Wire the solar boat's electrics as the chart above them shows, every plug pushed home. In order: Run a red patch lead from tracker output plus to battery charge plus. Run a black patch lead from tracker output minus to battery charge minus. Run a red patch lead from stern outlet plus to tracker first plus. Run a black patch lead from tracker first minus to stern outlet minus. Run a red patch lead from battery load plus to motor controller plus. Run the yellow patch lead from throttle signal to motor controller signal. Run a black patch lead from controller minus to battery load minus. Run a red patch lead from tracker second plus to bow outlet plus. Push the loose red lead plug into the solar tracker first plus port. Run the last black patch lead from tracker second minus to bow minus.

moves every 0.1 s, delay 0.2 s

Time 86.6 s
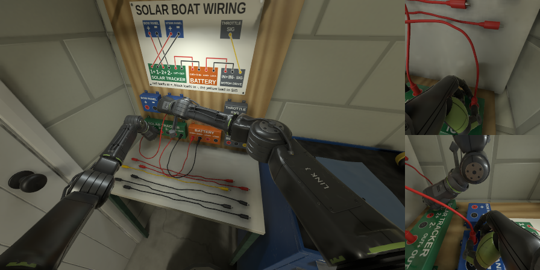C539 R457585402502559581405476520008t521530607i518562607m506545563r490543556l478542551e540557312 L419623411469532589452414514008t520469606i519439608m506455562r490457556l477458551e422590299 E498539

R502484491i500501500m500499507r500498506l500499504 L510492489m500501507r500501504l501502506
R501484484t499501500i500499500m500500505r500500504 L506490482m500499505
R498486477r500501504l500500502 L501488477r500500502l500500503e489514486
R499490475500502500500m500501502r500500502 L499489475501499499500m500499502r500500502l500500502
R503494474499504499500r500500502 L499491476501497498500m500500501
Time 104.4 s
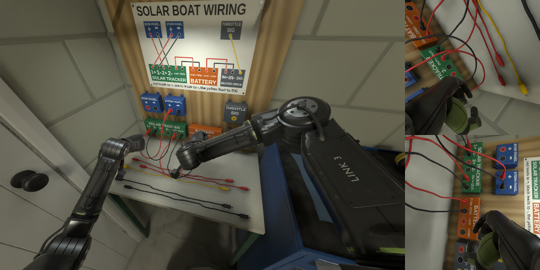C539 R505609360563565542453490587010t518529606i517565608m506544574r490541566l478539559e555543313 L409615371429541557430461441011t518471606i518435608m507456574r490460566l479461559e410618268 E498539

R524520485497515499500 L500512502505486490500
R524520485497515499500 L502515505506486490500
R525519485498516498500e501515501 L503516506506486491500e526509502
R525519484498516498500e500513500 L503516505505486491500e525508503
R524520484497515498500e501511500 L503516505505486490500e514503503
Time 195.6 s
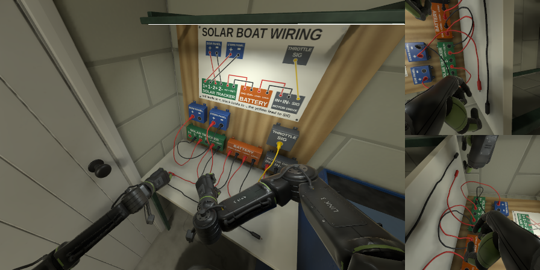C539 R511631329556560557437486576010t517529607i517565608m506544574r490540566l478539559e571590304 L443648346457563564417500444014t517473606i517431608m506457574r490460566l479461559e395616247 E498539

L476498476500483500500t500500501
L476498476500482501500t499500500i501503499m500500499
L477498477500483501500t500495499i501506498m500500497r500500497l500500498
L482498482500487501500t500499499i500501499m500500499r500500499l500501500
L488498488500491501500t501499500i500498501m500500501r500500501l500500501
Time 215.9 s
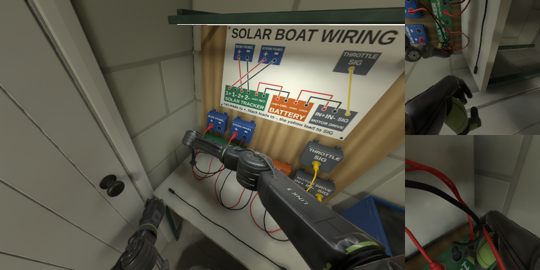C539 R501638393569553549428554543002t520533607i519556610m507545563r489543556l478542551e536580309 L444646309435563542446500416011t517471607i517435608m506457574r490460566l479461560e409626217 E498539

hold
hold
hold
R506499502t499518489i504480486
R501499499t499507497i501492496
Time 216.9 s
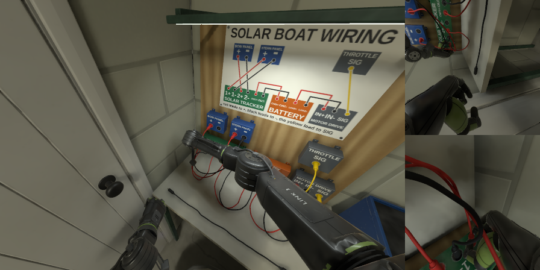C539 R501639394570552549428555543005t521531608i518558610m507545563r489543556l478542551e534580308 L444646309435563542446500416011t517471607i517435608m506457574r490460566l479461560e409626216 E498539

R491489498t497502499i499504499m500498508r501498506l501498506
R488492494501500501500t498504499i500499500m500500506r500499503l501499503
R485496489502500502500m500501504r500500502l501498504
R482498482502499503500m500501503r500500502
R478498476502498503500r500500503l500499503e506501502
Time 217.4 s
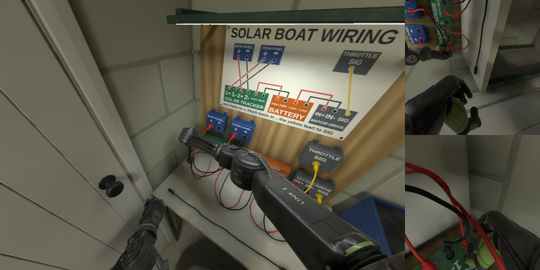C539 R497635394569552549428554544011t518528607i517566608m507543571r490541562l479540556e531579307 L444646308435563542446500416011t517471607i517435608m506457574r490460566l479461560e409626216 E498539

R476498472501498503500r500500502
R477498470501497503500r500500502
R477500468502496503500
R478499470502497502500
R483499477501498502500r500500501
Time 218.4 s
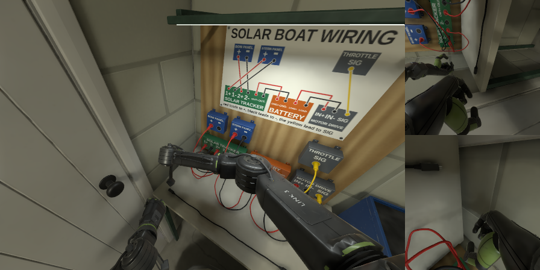C539 R475635370560555558420546540010t518529607i518565608m507544574r490541566l478539559e535582307 L444647309435563542446500416011t517471607i517435608m506457574r490460566l479461560e409626217 E498539

R493498484501490503500
R492499479501487504500
R490498475501485505500
R490498473502485506500e521502502
R493498472502486506500
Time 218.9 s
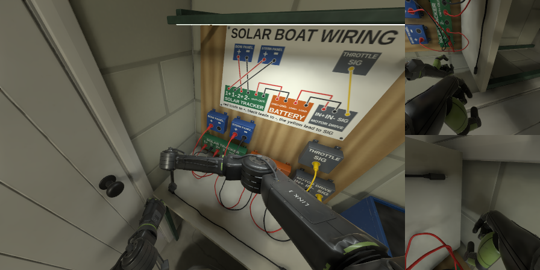C539 R472635365550557565414542530010t518529607i518565608m507544574r490541566l478539559e540584308 L444647309435563542446500416011t517471607i517435608m506457574r490460566l479461560e409626216 E498539

R503496471502492506500
R514495468502499507500
R525494465502506508500
R533492464502511508500
R536491464503513508500
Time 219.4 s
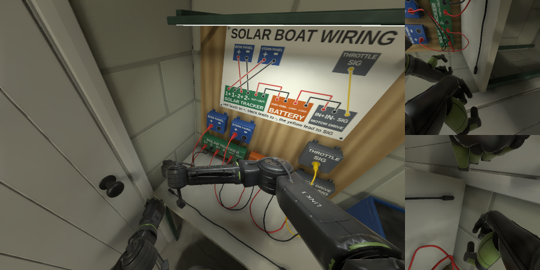C539 R471634350530558576406530514010t518529607i518565608m507544574r490541566l478539559e554587308 L444647309435563542446500416011t517471607i517435608m506457574r490460566l479461560e409626216 E498539

R536492464503513508500e524512491
R535492463503513508500
R536492463502514508500
R536492464502514507500
R535492465503513507500
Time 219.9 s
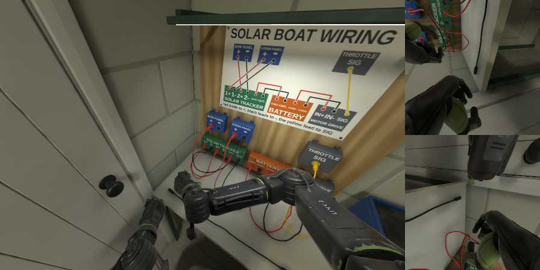C539 R489630330536560571407513535010t518529607i518565608m507544574r490541566l478539559e568594303 L444647309435563542446500416011t517471607i517435608m506457574r490460566l479461560e408626217 E498539

R528494472502511506500
R520496481501508504500
R510498490501505501500
hold
hold
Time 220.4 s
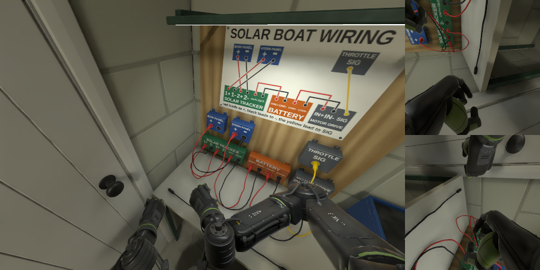C539 R505627314541563565415500553010t518529607i518565608m507544574r490541566l478539559e577602296 L444646309435563542446500416011t517471607i517435608m506457574r490460566l479461560e408626217 E498539

R500499500
hold
hold
hold
R499500500
hold
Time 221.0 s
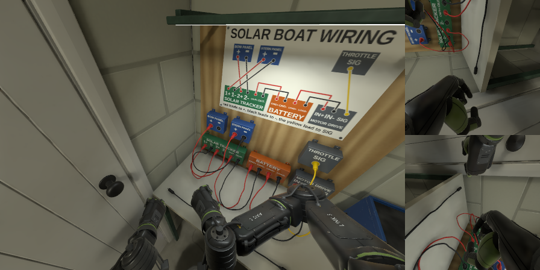C539 R506626313543563565417500555010t518529607i518565608m507544574r490541566l478539559e576602296 L444647309435563542446500416011t517471607i517435608m506457574r490460566l479461560e408626217 E498539

R500499499
hold
hold
L507500509500501500500
L514500521500502500500
L520500531500503500500
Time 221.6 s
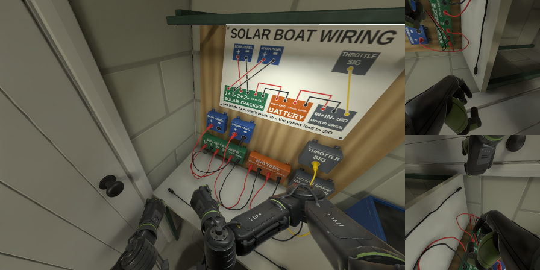C539 R506627313543563565417500555010t518529607i518565608m507544574r490541566l478539559e576602296 L444647309435563542445500416011t517471607i517435608m506457574r490460566l479461560e408626217 E498539

L524501536500503500500
L526501539500503500500
L524500537500504500500
L519500529
L513500519500502500500
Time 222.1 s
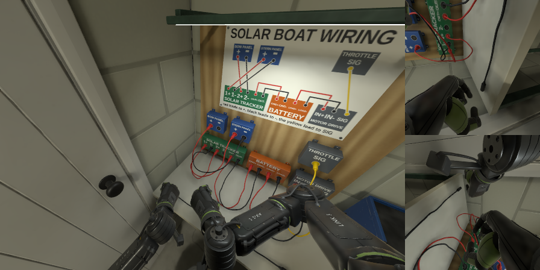C539 R506627313543563565417500555010t518529607i518565608m507544574r490541566l478539559e576602295 L456648328437563545441500419011t517471607i517435608m506457574r490460566l479461560e419632233 E498539

L507499509
hold
hold
hold
hold
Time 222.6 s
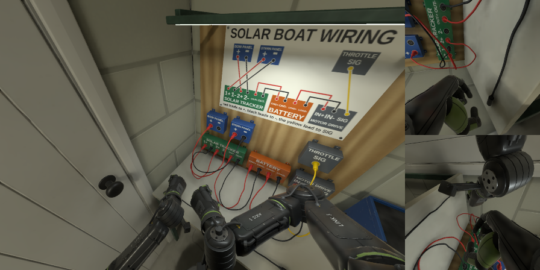C539 R506627313543563565417500555010t518529607i518565608m507544574r490541566l478539559e575602295 L461648336438563547439499421011t517471607i517435608m506457574r490460566l479461560e425633242 E498539

hold
L499500499
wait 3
R500499500 L500499500
R499499501e500496503 L499499501 B498499500
R497499503 L497499502 B497498499
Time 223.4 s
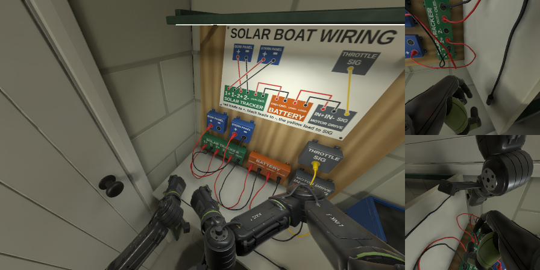C539 R505627313543563565417500555010t518529607i518565608m507544574r490541566l478539559e576602295 L461648335438563547439499421011t517471607i517435608m506457574r490460566l479461560e425633241 E498539

R496499503500499500500 L496498503 B495497498
R495499505 L495499505 B493496498
R494499507 L494499506501499500500 B492496497
R493499508 L492499507 B491495497
R492499510500499500500 L490499509 B489494496
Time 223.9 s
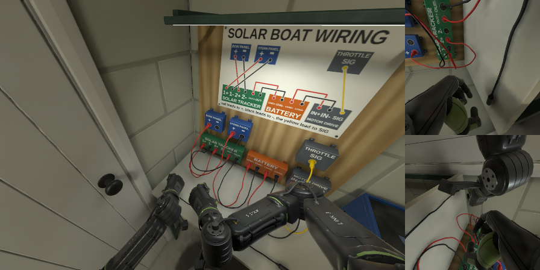C539 R503627315542563565416500554010t518529607i518565608m507544574r490541566l478539559e574601297 L458648338438563547439500420011t517471607i517435608m506457574r490460566l479461560e424632242 E498539

R491499511 L490499510500499500500 B488493496
R491499511 L490498510 B487493496
R490499511501499501500 L490499510 B487493496
R489499512 L489499511500499500500 B486492496
R489499512500498500500 L488499511 B486492496
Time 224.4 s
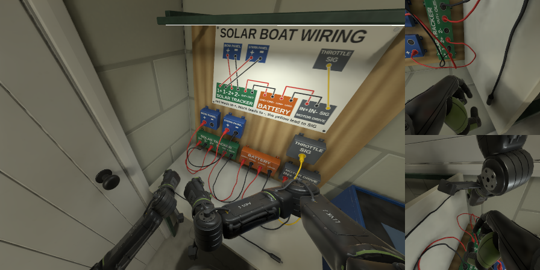C539 R498627322542563565416500554010t518529607i518565608m507544574r490541566l478539559e571600299 L453648343437563546441500419011t517471607i517435608m506457574r490460566l479461560e421631246 E498539

R490499512 L489499511 B487493495
R490499512 L489499511500499500500 B487493495
R489499512500499500500e493495505 L488499511 B487493496
R490499510e494494506 L490499509 B488493496
R491499509 L491499508 B489493496
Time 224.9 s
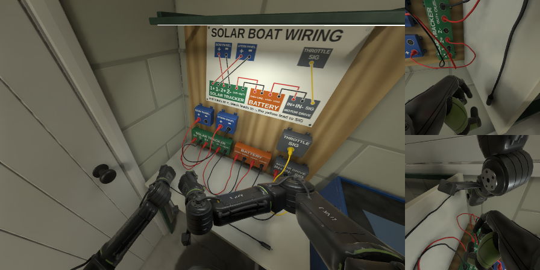C539 R492627329541563566415500552010t518529607i518565608m507544574r490541566l478539559e568599301 L446648350436563545442500418011t517471607i517435608m506457574r490460566l479461560e419630250 E498539

R492499509500499501500 L491498508500499500500 B489494497
R493499508 L493498507e495496507 B490495497
R495499506 L494499505 B492496497
R496499505 L495499504 B494497498
R497499504500499500500 L496499503 B496497499
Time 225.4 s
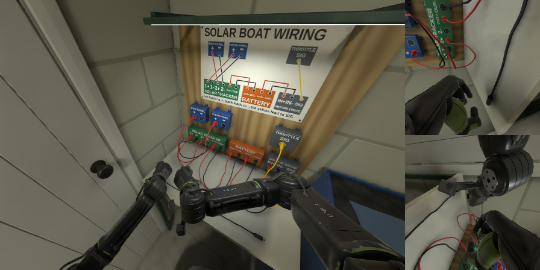C539 R487627334539563567414500551010t518529607i518565608m507544574r490541566l478539559e564597303 L441648355436563544443500418011t517471607i517435608m506457574r490460566l479461560e416628253 E498539

R498499502 L498500502
hold
R500499499
hold
L500498498
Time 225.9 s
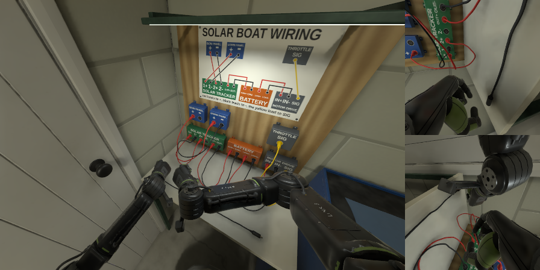C539 R486627336539563567413500550010t518529607i518565608m507544574r490541566l478539559e564596302 L440648356436563544443500418011t517471607i517435608m506457574r490460566l479461560e416627253 E498539

hold
hold
hold
Re499491505
Re497474514
Re495462519
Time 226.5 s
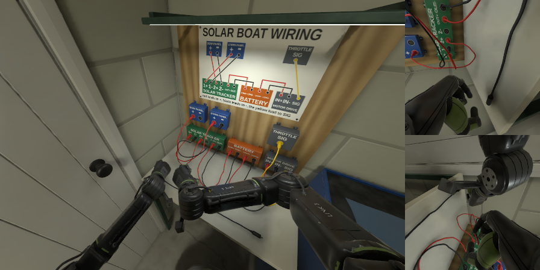C539 R486627336539563567413500550010t518529607i518565608m507544574r490541566l478539559e564596302 L440648356436563544443500418011t517471607i517435608m506457574r490460566l479461560e416627253 E498539

Re492456519
Re489456516
Re487456513
Re483455510
Re481455507
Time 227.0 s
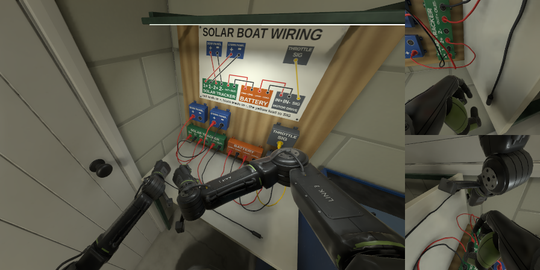C539 R486627336539563568413500550010t518529607i518565608m507544574r490541566l478539559e560577311 L440648356436563544443500418011t517471607i517435608m506457574r490460566l479461560e416627253 E498539

R501498499e478458503
Re474458499
Re472458496
Re469461492
Re468461489
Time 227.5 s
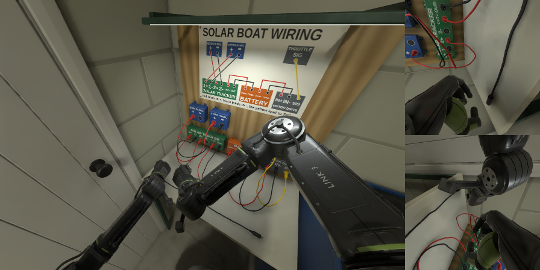C539 R486626335539563567413500550010t518529607i518565608m507544574r490541566l478539559e549553314 L440648356436563544443500418011t517471607i517435608m506457574r490460566l479461560e416627253 E498539

R501499500e466465485
Re472473486
R501498499
hold
hold
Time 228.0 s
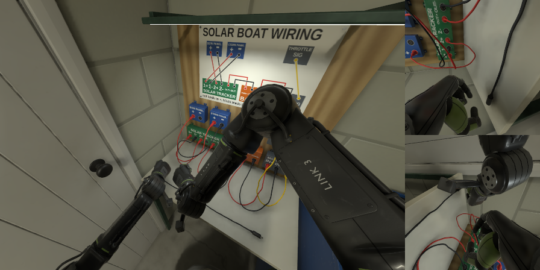C539 R486627336539563567413500550010t518529607i518565608m507544574r490541566l478539559e532534308 L440648356436563544443500418011t517471607i517435608m506457574r490460566l479461560e416627253 E498539

hold
R507501494500505500500e503508503
R514504489501510500500e507517507
R521506486501514500500e512527510
R525507484500517500500e517534511
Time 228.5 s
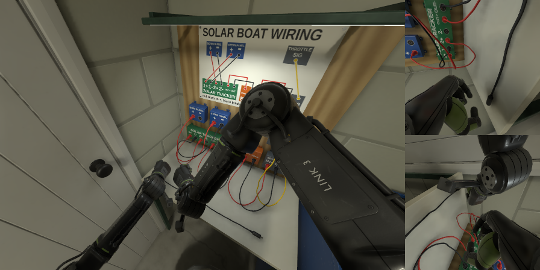C539 R487627335541563566415500552010t518529607i518565608m507544574r490541566l478539559e532534308 L440648356436563544443500418011t517471607i517435608m506457574r490460566l479461560e416627253 E498539

R527508482500518500500e519539510
R527508482500518500500e518541507 L501498499
R527508482500518499500e517540504
R526508483500518499500e518540502
R526508483501518499500
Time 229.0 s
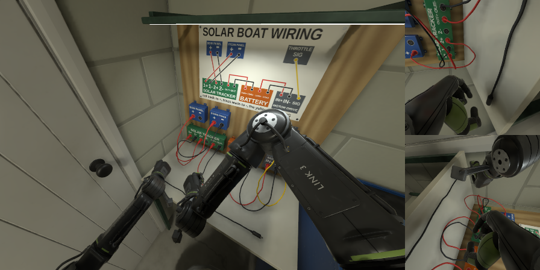C539 R501631326558564550435500576010t518529607i518565608m507544574r490541566l478539559e541552313 L440648356436563544443500418011t517471607i517435608m506457574r490460566l479461560e416627253 E498539

R527508483501518500500e506519499
R527508483500518500500e497504499 L501499499500499500500
R527508483500518499500e491493500
R527507483500518499500e492493500
R527507483500518500500e497496500
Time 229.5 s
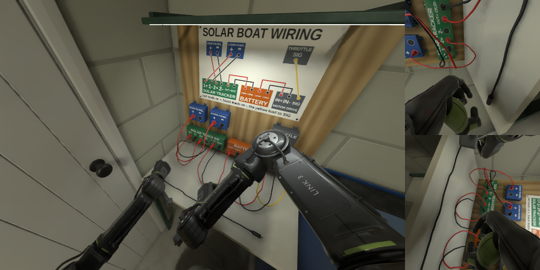C539 R516636316572564527465500594010t518529607i518565608m507544574r490541566l478539559e546566313 L440648356436563544443500417011t517471607i517435608m506457574r490460566l479461560e416627253 E498539

R527508483500518500500e500499500 L501498499
R527507483500518500500e505503500
R528508483500519500500e510507500
R528508483500519500500e515506501
R528508484500518500500e518508500
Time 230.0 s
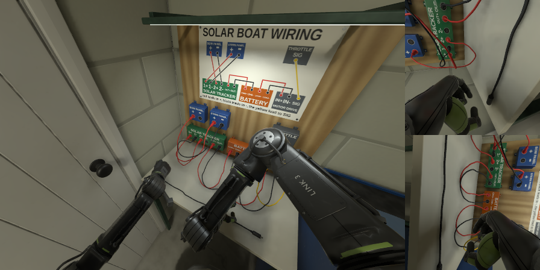C539 R531641306577563502498500600010t518529607i518565608m507544574r490541566l478539559e545564313 L440648356436563543444500417011t517471607i517435608m506457574r490460566l479461560e416627253 E498539

R528508483500518500500e522511499
R528508483500518499500e525511499
R527507484499517499500e525509498
R522505487500514500500e521507497 L500498499
R515503490500509500500e515503498
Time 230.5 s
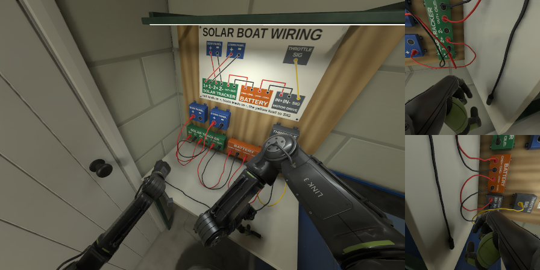C539 R546646296573563475533499594010t518529607i518565608m507544574r490541566l478539559e556570313 L440648356436563543444500417011t517471607i517435608m506457574r490460566l479461560e416627253 E498539

R507502495500504500500
R502500498
hold
R500499499500500500500
R501501499 L501500499
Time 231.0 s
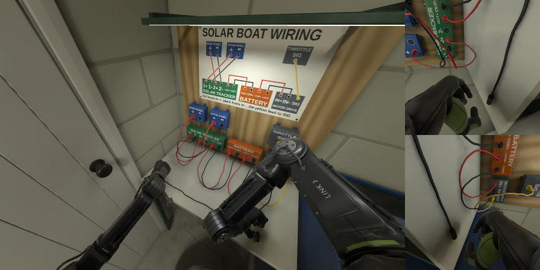C539 R553648291569563464546500589010t518529607i518565608m507544574r490541566l478539559e562572312 L440648356436563543444500417011t517471607i517435608m506457574r490460566l479461560e416627253 E498539

R501507499 L500507499501499500500
R500514499500501500500 L500514500
R499519499 L500518501
R499521499 L499520501
R500518499 L499518500500499500500
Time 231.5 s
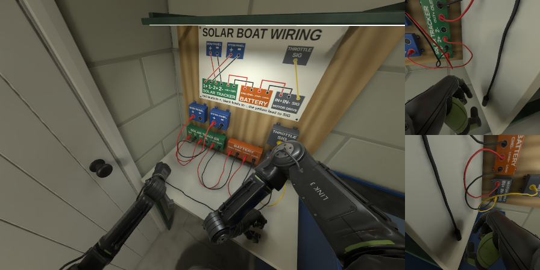C539 R553653291568563463547500588010t518529607i518565608m507544574r490541566l478539559e562574312 L440652356435563543445500417011t517471607i517435608m506457574r490460566l479461560e417628252 E498539

R500514499 L500514499
R500510498 L501509498
R500506499 L501506499
R500503499 L500503499
Lt501500500
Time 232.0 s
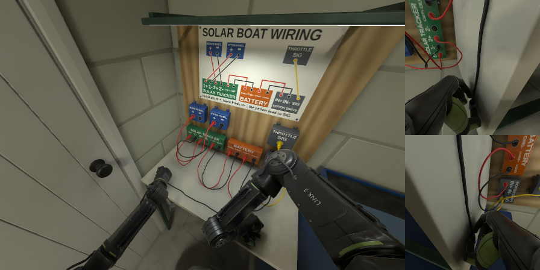C539 R552661291568563463547500588010t517529606i518565608m507544574r490541566l478539559e560581310 L439661356435563543445500416011t517471606i517435608m506457574r490460566l479461560e419629251 E498539

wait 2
R500501500 Lt502500500
R500500500t501504501i501495500 Lt501495500i500505500
Rt501505500
Ri501495500
Ri501495500 Li501505500
Ri500495500 Li501505500
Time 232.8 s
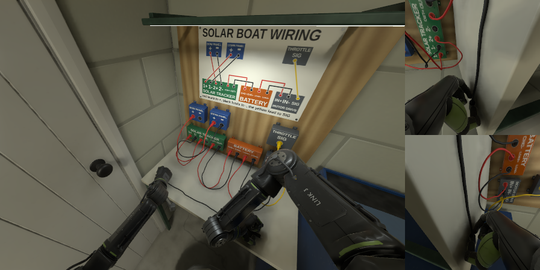C539 R552661292568563464547500588007t517532607i518563608m507544574r490541566l478539559e560581310 L440661357435563543445501416007t517468606i518436608m506457574r490460566l479461560e419629251 E498539

Rt500501500i500494499 Li501505500
Rt500498500i500499499 L499503497499500501500t500504500i500505500
Rt501501498i501496497m500500499r500500499 Lt500502500i500501499
Rt501505497i501493496m500500497r500500497l501501498 Lt501497499i501504498m500500499r500500499l500500499
R500500498t501508496i502491496l501501497 Lt501492497i502508496m500500497r500500497l500500497
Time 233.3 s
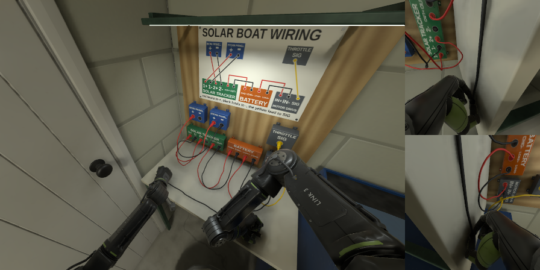C539 R552661292568563464547499588003t517534606i518560608m507544574r490541566l478539559e560581310 L440660357435563543445501416004t517467606i518439608m506457574r490460566l479461560e419629251 E498539

Rm500500497r500500497 L499503498t501490496i502510495l501500497
Rt501508497i502491497m500500497r500500497l501500498 Lm500500497r500500497
Rm500500497r500500497l500500498 Lm500500497r500500497l501499498
Rt501509496i501491496m500500497r500500497l500500498 Lm500500497l500500498
Rm500500497r500500497l500500498 Lm500500497r500500497l500500498
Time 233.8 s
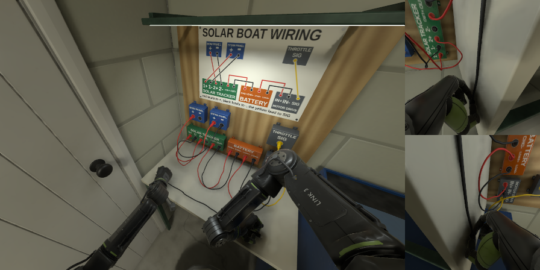C539 R552661292568563464547500588002t518534605i519559607m507544570r490541562l479539556e560581310 L440661357435563543445501416003t517466606i518441607m506457571r490460563l479461557e419629251 E498539

R500501498 Lm500500497r500500497l500500498
Rm500500497r500501497l500501498
R500500498 Lm500500497r500499497l500499498
R500496499 L500499497
R499491499m500501498r499501499l500501499 L501494497
